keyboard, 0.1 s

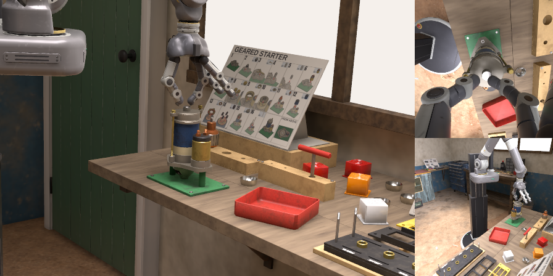R -43 337 1864, 0 100 1, 89 0 45, 13, tips 0 -19 176, 30 122 159, 0 17 178, -30 125 157. Base. Camera 1382, 1 23 97, 100 -5 0

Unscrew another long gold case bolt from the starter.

> a3 f1 s2 e12
